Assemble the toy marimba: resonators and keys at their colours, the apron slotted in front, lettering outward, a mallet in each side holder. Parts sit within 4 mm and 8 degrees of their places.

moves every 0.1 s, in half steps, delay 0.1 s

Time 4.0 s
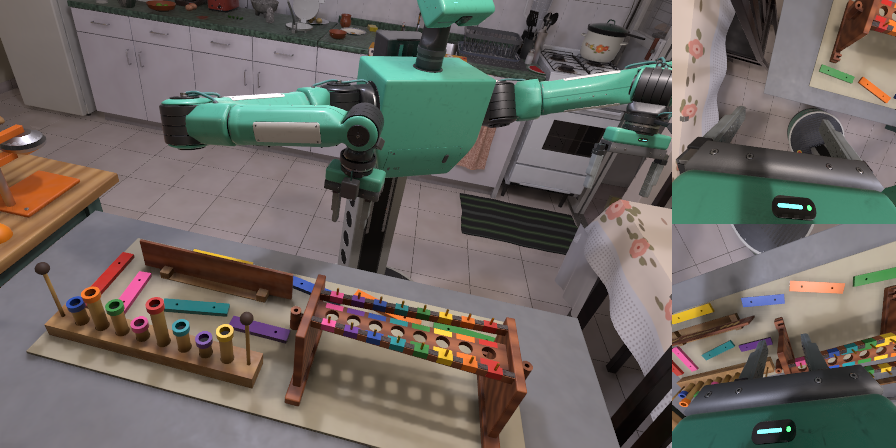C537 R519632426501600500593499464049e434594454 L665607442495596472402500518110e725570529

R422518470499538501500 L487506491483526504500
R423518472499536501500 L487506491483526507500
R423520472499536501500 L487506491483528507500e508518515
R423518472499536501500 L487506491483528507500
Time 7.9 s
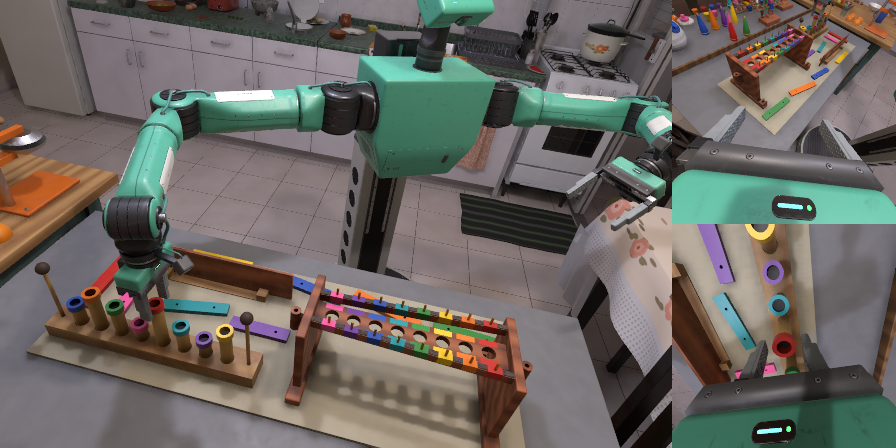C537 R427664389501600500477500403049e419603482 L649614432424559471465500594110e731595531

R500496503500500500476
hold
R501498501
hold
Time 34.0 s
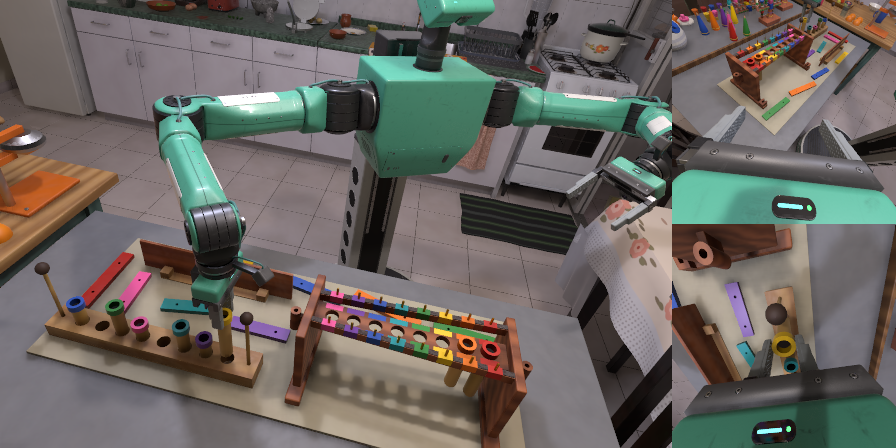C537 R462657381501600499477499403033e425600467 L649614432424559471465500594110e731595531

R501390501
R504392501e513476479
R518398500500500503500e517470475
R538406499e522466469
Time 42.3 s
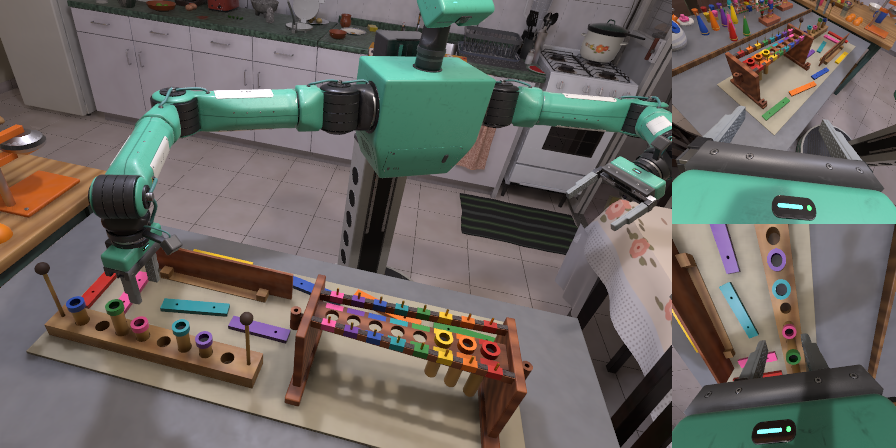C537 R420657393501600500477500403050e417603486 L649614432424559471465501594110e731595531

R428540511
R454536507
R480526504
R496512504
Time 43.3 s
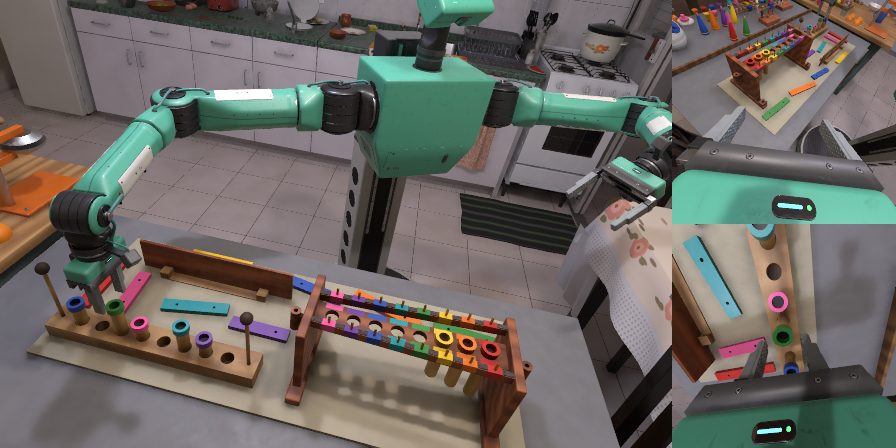C537 R403668395500600500477500403050e417603486 L649614432424559471465500594110e731595531

R506496503
hold
hold
R503510503
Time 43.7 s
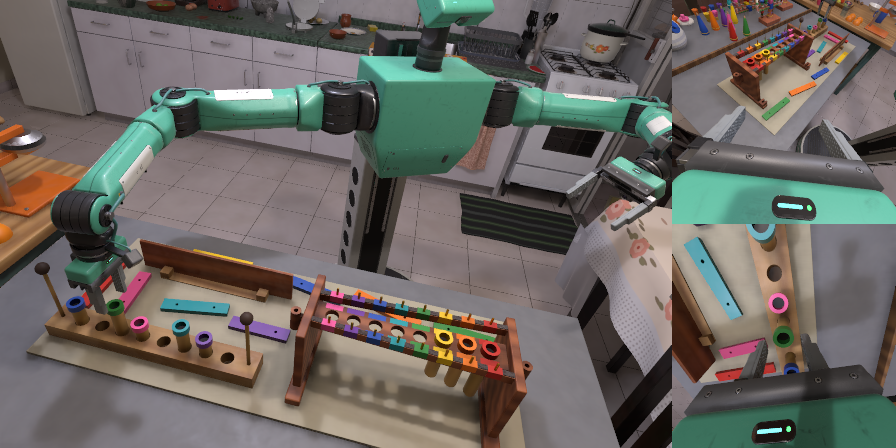C537 R403667395500600500477500403050e417603487 L649614432424559471465500594110e731595531

R503524503
R503526503
R500520503
R500510503
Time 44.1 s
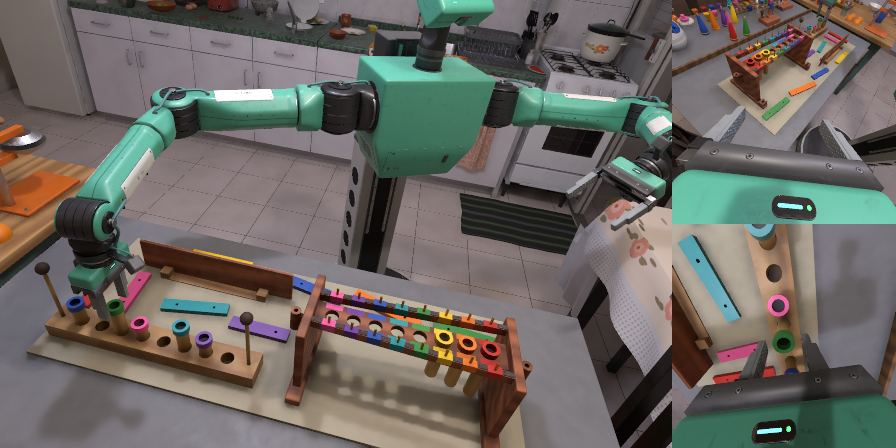C537 R404672395500600500477500403050e417603486 L649614432424559471465500594110e731595531

hold
hold
R500496503500500500476
hold
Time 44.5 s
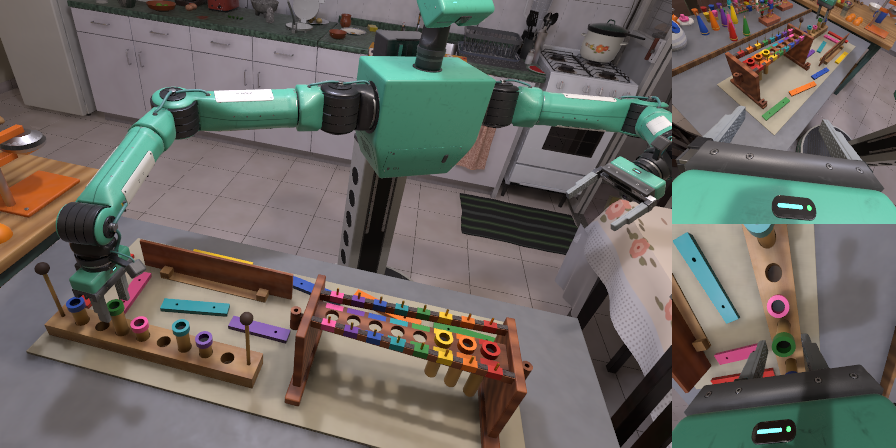C537 R404673395500600500477500403050e417604486 L649614432424559471465501594110e731595531

hold
R503498503
R503494503
R500476503
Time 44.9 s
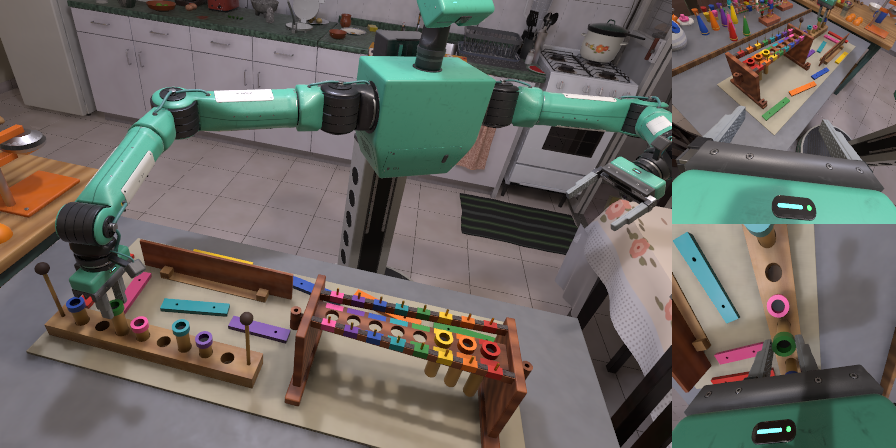C537 R404673395500600500477500403033e417604486 L649614432424559471465500594110e731595531

R500452503500500500504
R504422501
R510398501
R525392499
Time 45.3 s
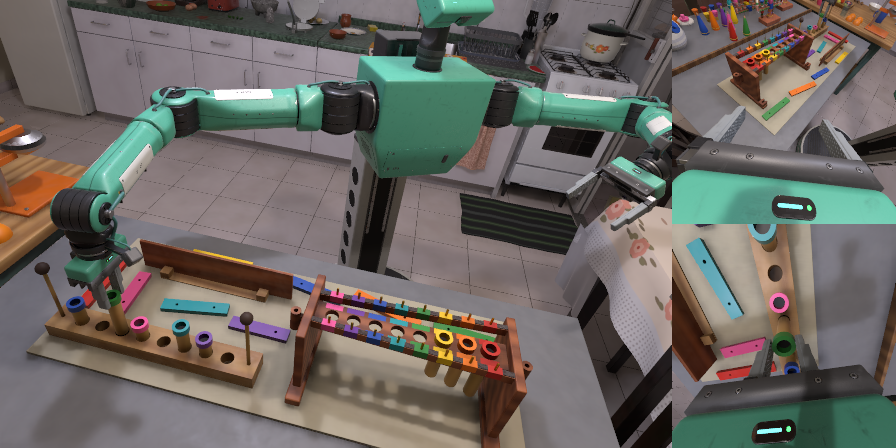C537 R404664395500600500477500403033e417603487 L649614432424559471465500594110e731595531

R542396498
R561408495
R578420494
R589434494
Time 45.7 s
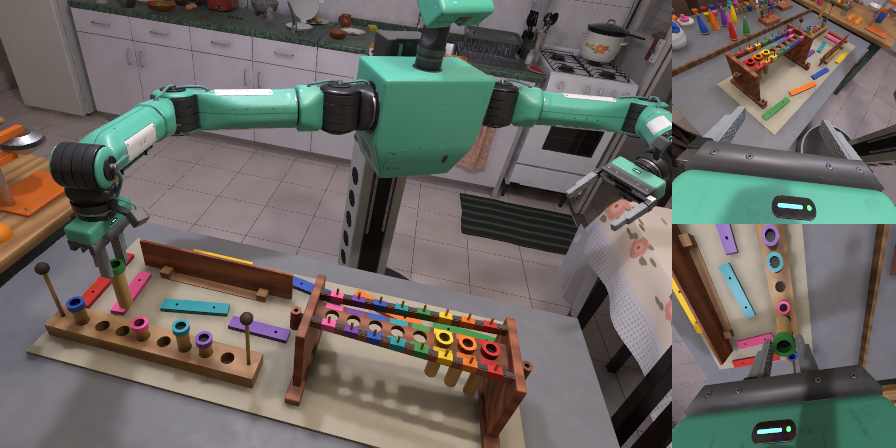C537 R412642394501600500477500403033e417602485 L649614432424559471465500594110e731595531

R596444492
R602454491
R604462491500500500500e515484462 Le499500499
R604468491e519482461
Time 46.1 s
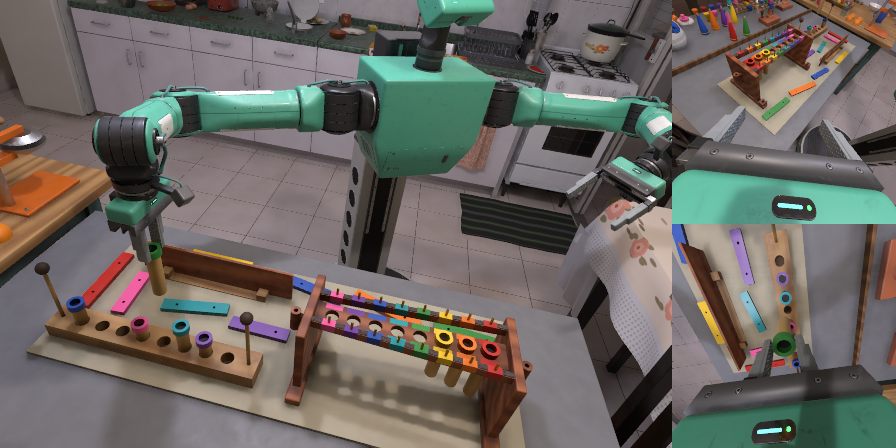C537 R433629391500600500477500403033e420601479 L649614432424559471465500594110e731595531

R607472491e520482456
R609478492e524482455
R608482490 Le498498496
R608484490
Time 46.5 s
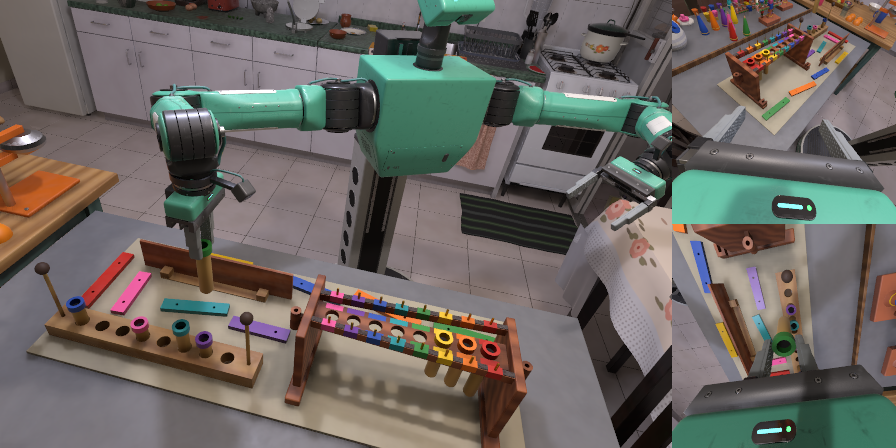C537 R457624389500600500477500403033e423597471 L649614432424559471465501594110e731596531

R610488491
R609490492
R610488491
R610490491
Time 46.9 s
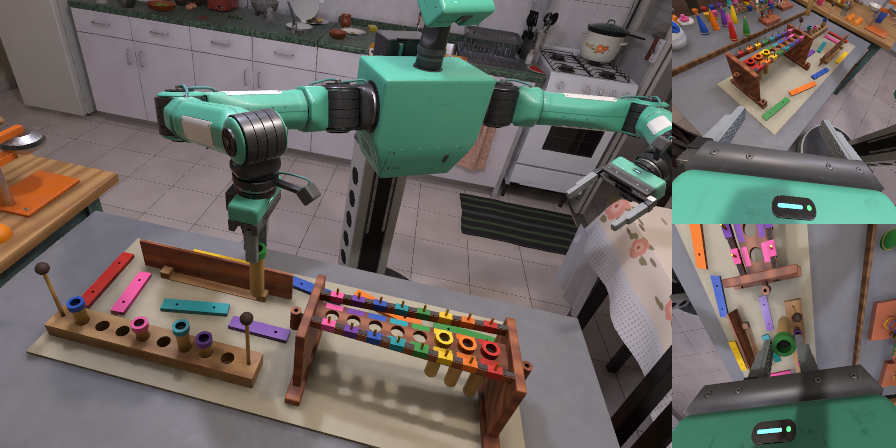C537 R481621386500600500477500403033e430593459 L649614432424559471465500594110e731595531

R608492490
R608492490e559474440
R608494490
R610494491
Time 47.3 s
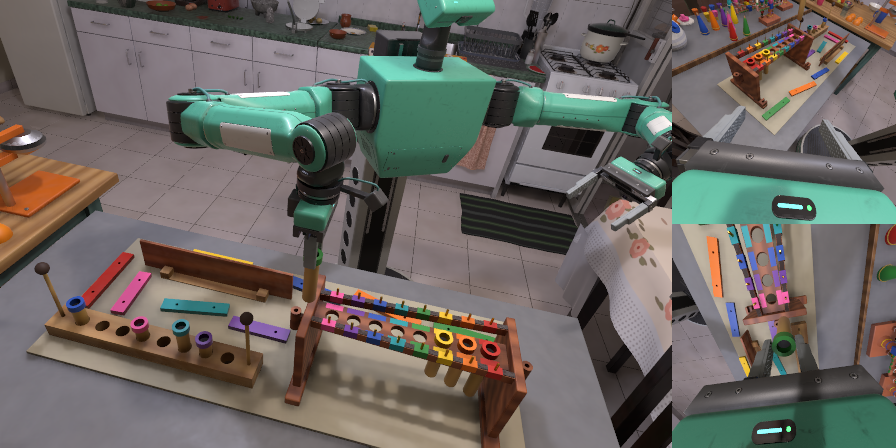C537 R505620383500600500477500403033e442588446 L649614432424559471465501594110e731595531

R609498492
R607502491
R608508490
R607516491
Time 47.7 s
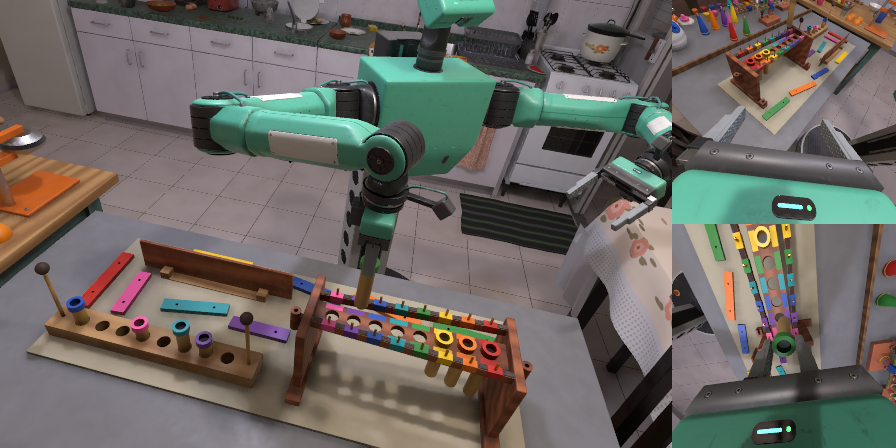C537 R530619380500600500477500403033e457585434 L649614432424559471465501594110e731595531

R602524491e578496457
R587536492e569502465
R569550495501500499500
R540546498
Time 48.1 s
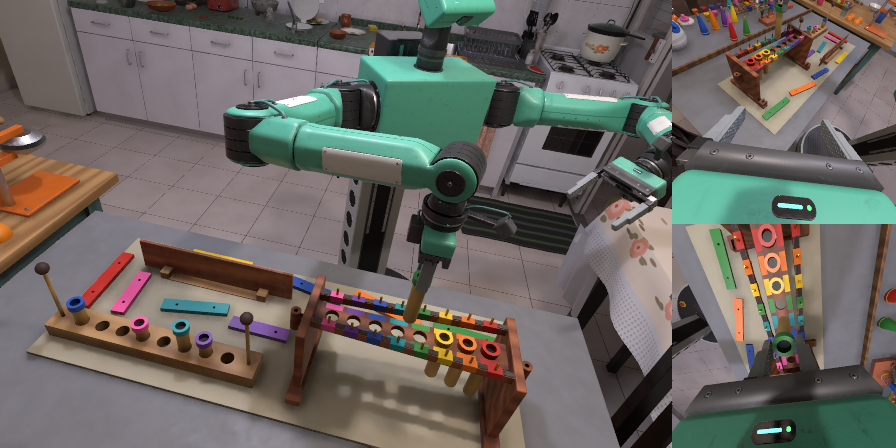C537 R552625378500600500477500403033e473584425 L649614432424559471465500594110e731595531

R514534499
R499516501499500499500
hold
R497498503
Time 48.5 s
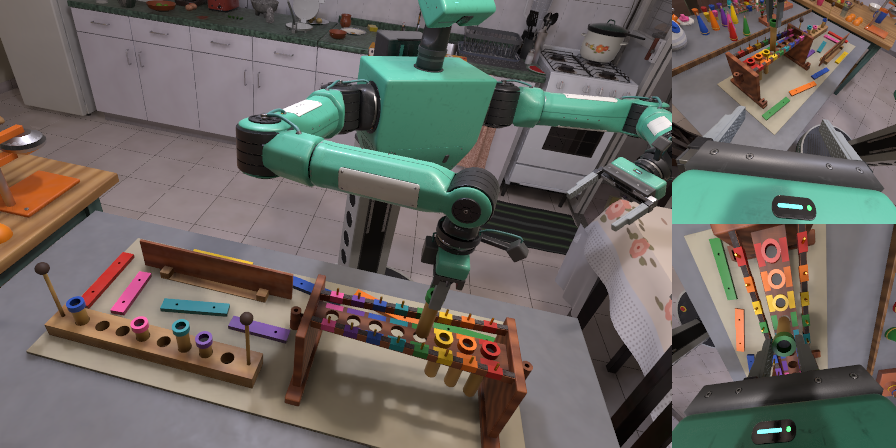C537 R558633377501600501477501403033e477587423 L649614432424559471465500594110e731595531

hold
hold
R499498501
R496498502
hold
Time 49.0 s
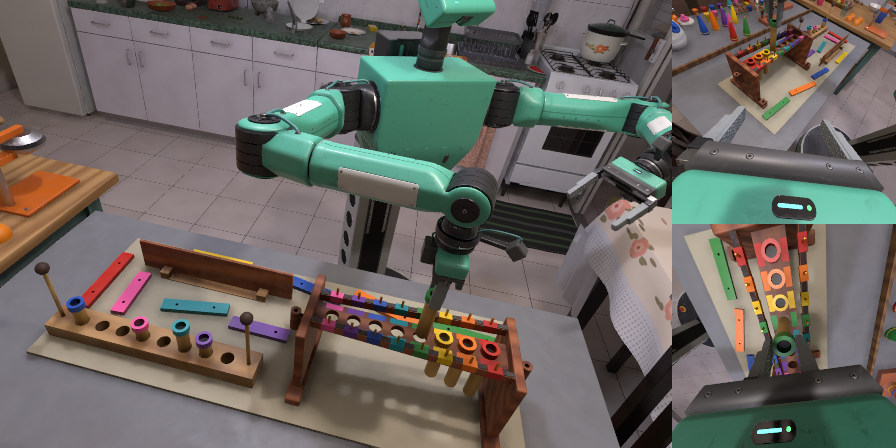C537 R558633377501600501477501403033e477587423 L649614432424559471465500594110e731595531

hold
R497500503
hold
hold
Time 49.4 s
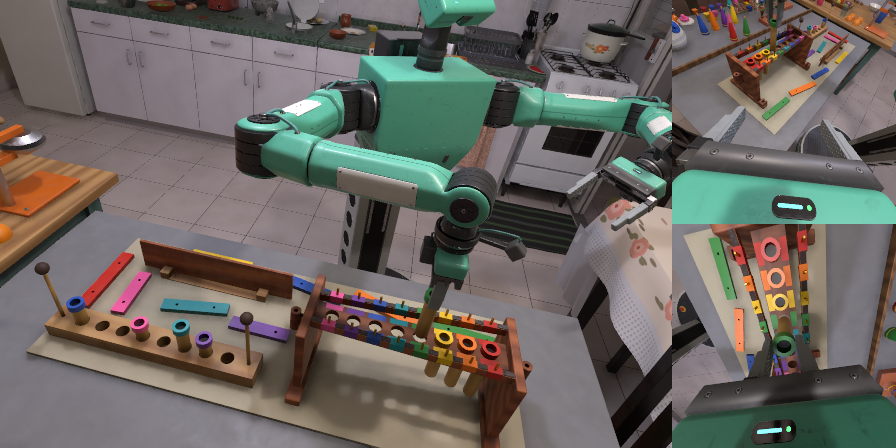C537 R558633377501600501477501403033e477587423 L649614432424559471465500594110e731595531

R499502501499500499500
R499508501497500497500
R497520503
R497534503
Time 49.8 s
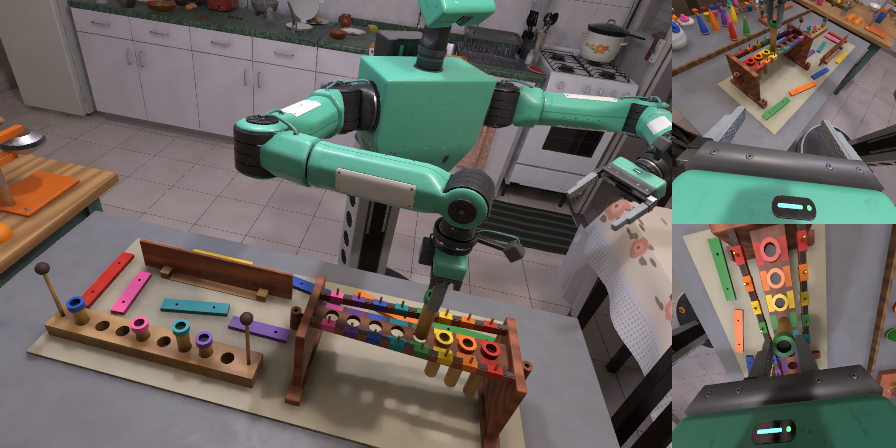C537 R557634377501600500477500403033e476588423 L649614432424559471465500594110e731595531

R499556501
R499574501
R499578501
R499570501
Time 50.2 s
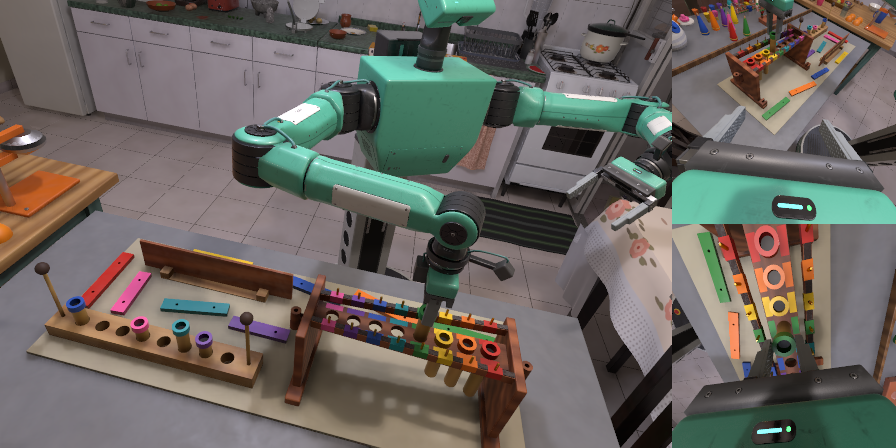C537 R557647377501600500477500403033e475594423 L649614432424559471465500594110e731595531

R499550501
R500530503e504506498
R500514503e504502498
hold
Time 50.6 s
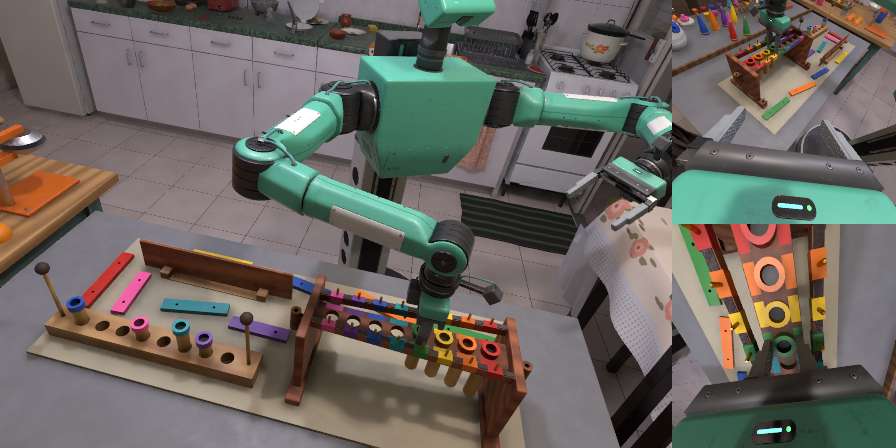C537 R557659377502600500477500403033e475598422 L649614432424559471465500594110e731595531

hold
hold
R497498503500500500510
R497498503500500500505
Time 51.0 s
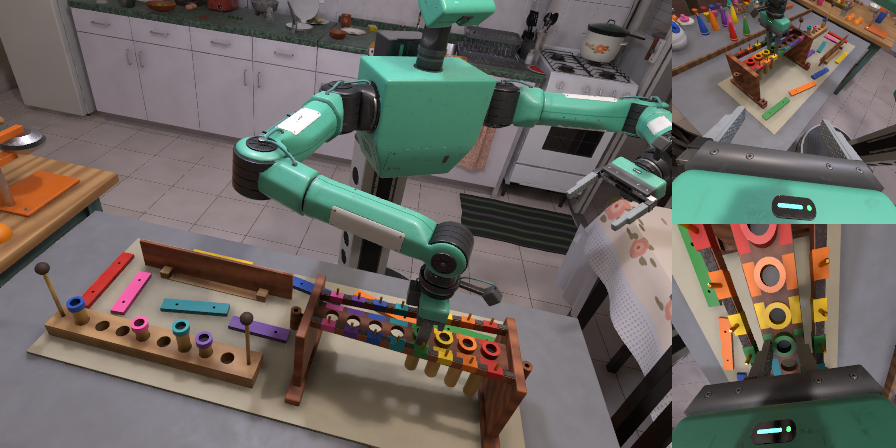C537 R558659377502600499477500403033e475599422 L649614432424559471465501594110e731595531

hold
hold
R499494501
R499478501
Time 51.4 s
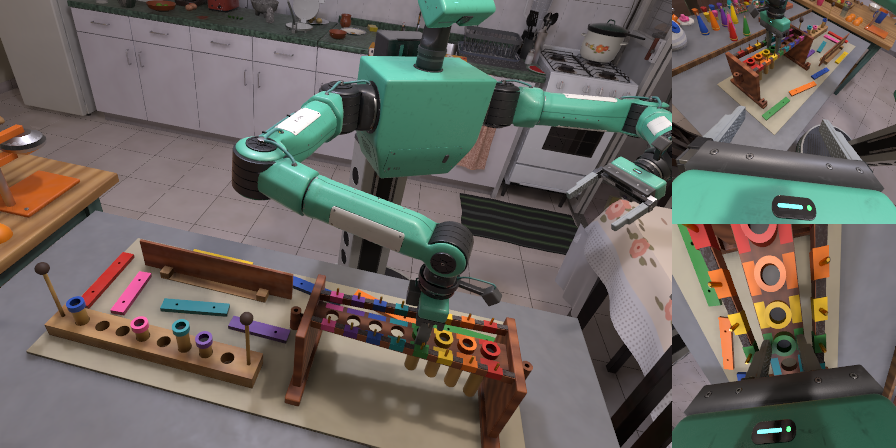C537 R557659377502600500477500403038e475599422 L649614432424559471465500594110e731595531

R497460500
R496448502
R490446502
R462460504
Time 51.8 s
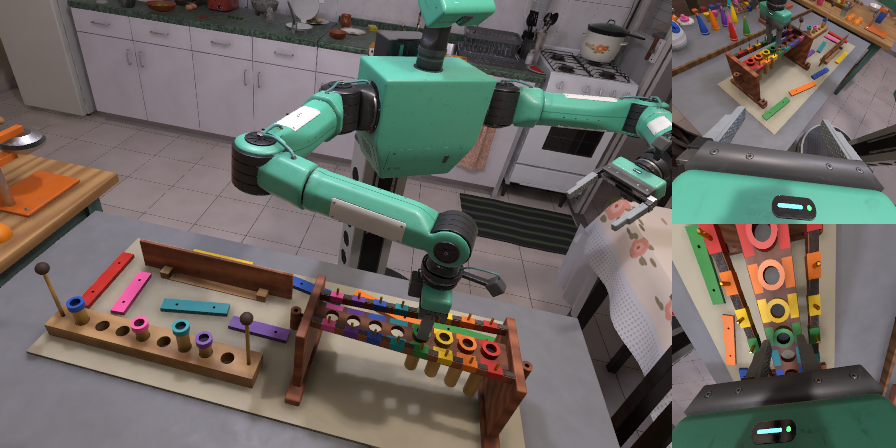C537 R557652377502600499477500403038e475596423 L649614432424559471465500594110e731595531

R430478507499500501512
R406488510
R396492509
R393494509e430498545
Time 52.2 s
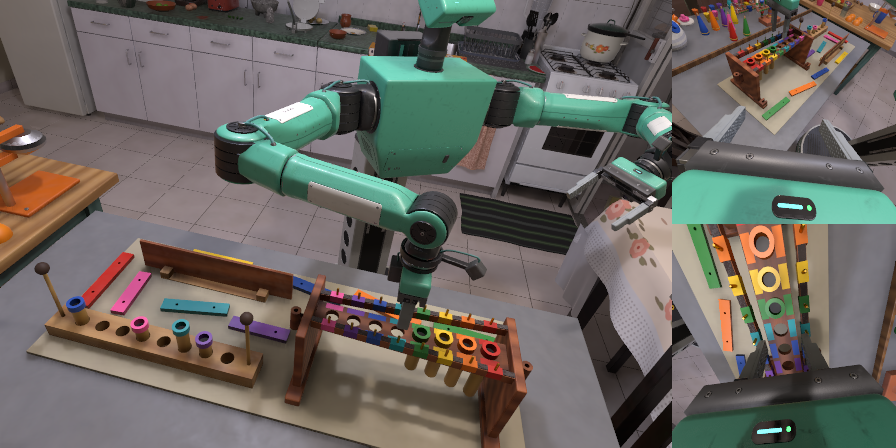C537 R544646378501600499477499403050e464594428 L649614432424558471465500594110e731595531

R392496510
R392498510
R394498510
R393500509501500501500
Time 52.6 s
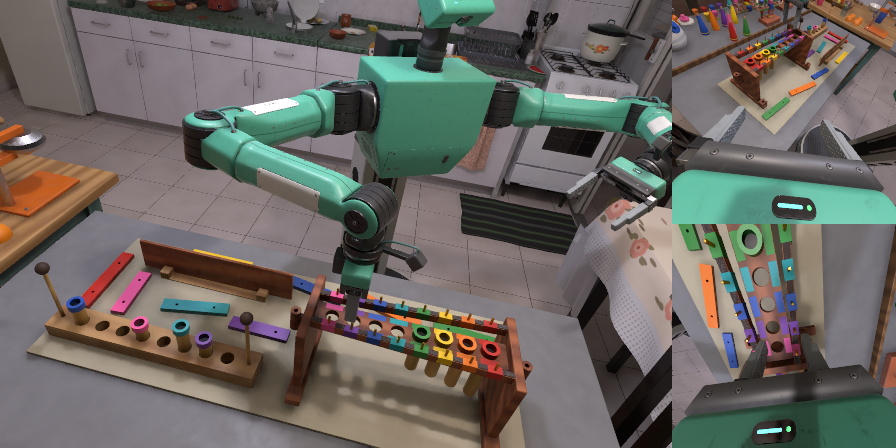C537 R520645380501600499477499403050e447595440 L649614432424559471465500594110e731595531

R393500509
R394500510
R394500510
R394502510
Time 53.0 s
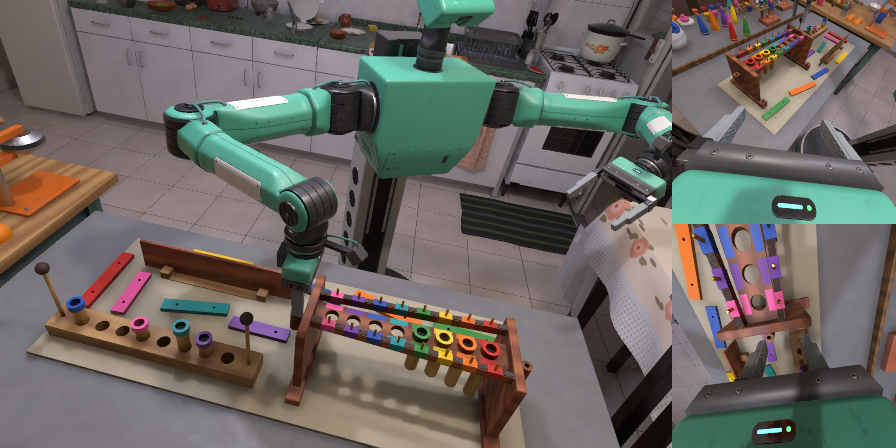C537 R496646382501600499477500403050e435598453 L649614432424559471465500594110e731595531

R394504510
R394508510
R394514510
R396520509
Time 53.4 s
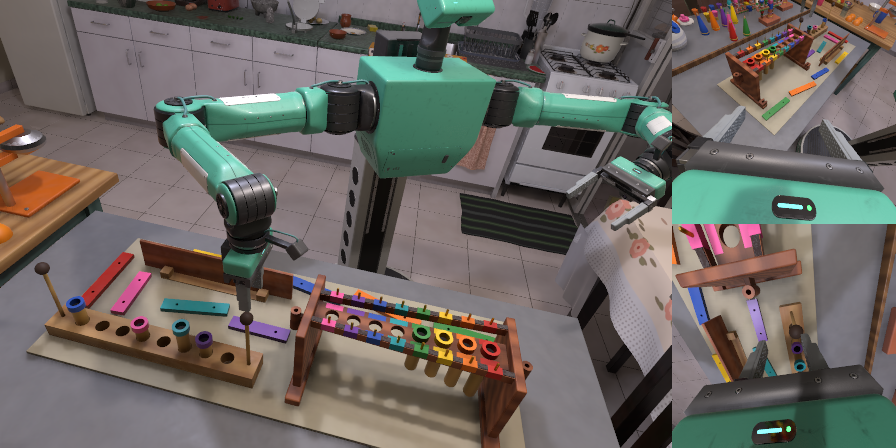C537 R472647384501600499478500403050e426600465 L649614432424559471465501594110e731595531

R400528510
R406540510
R413552508
R432564507
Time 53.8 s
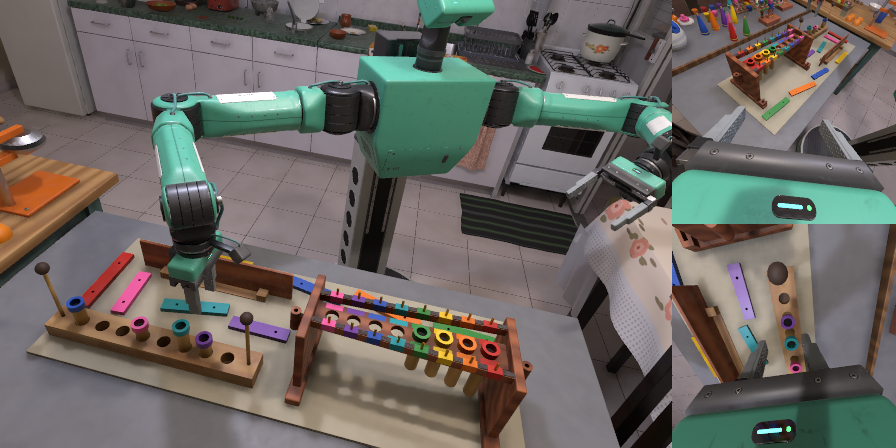C537 R450654386501600499478500403050e421602475 L649614432424559471465501594110e731595531

R455570505
R478556504
R493534502
R500516503
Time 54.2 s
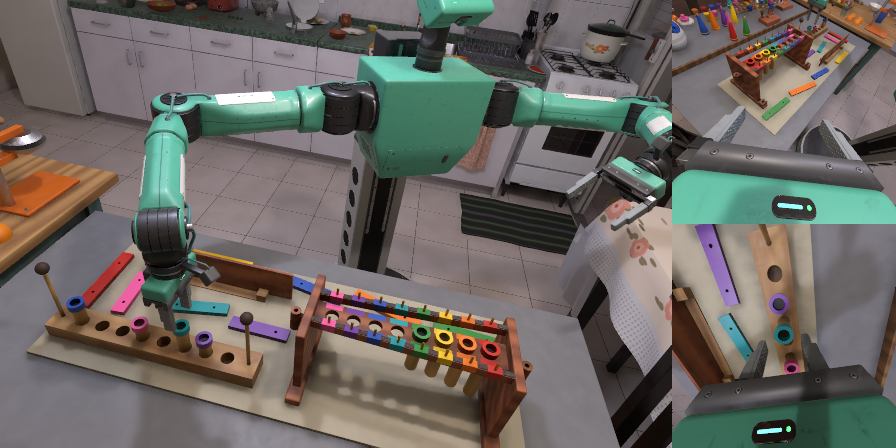C537 R438668387501600499477500403050e420603478 L649614432424559471465500594110e731595531

hold
hold
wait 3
R503496503
R504496501
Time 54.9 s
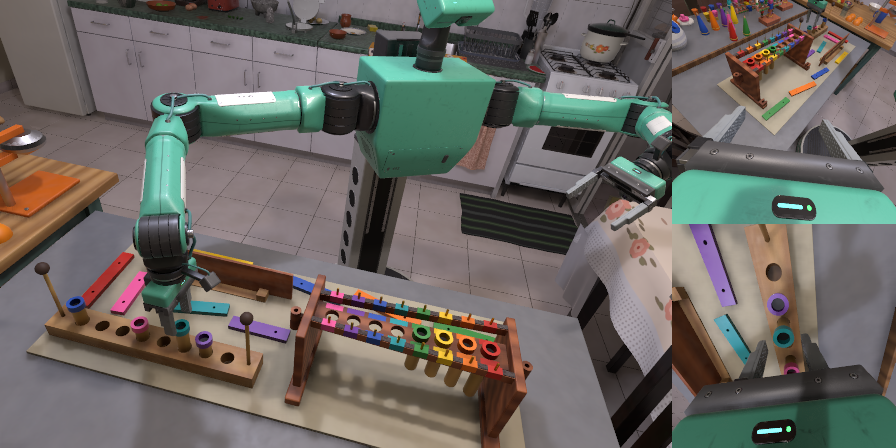C537 R438671387501600499477499403050e420604478 L649614432424559471465500594110e731595531

hold
hold
hold
R500512503501500501500
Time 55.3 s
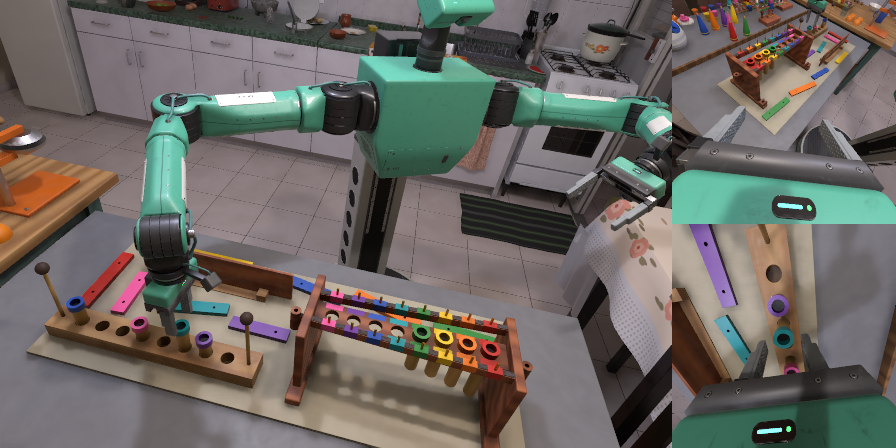C537 R439671387501600499477499403050e420604477 L649614432424559471465500594110e731595531

R499524504
R500526503
R500520503
R500510503
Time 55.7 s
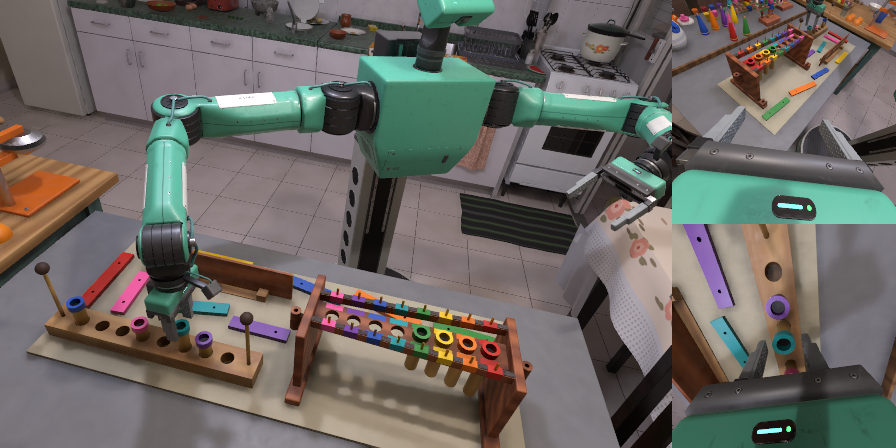C537 R439676387500600500477500403050e421604477 L649614432424559471465500594110e731595531

hold
hold
R501498501500500500476
hold
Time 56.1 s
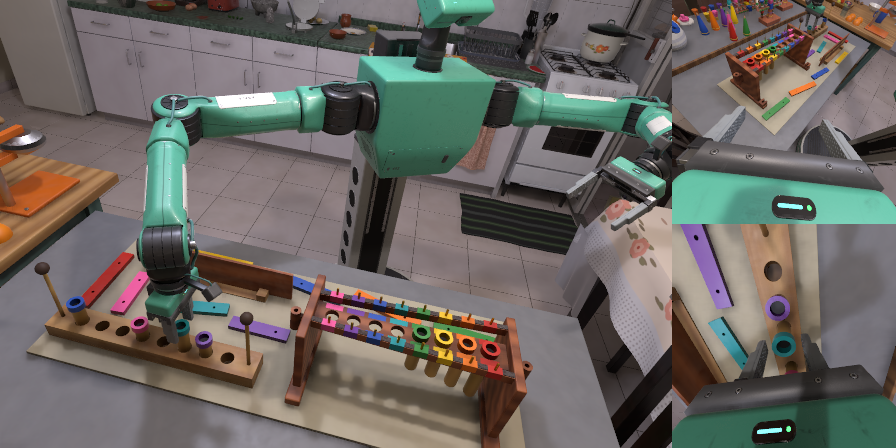C537 R438677387500600500477500403048e421604476 L649614432424559471465501594110e731595531

hold
hold
R502494504
R502476504
R500452503500500500504
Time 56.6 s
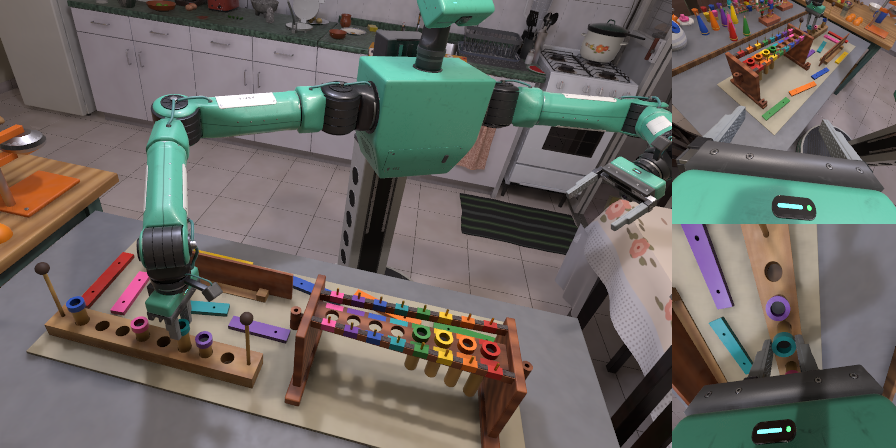C537 R439676387500600500477500403033e421604476 L649614432424559471465500594110e731595531

R501424501
R504400501
R513392501
R524394500e505488486
